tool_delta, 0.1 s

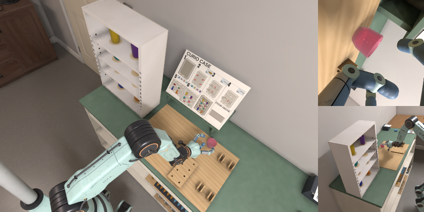R 336 999 432, 81 41 43, 36 -91 19, 70, tips 0 28 102, 44 26 146, -44 25 147. Base. Camera 1071, 5 82 57, 100 -7 0

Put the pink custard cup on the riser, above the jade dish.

R500491526501499500499t500500499i500500500m500500500 B500500500
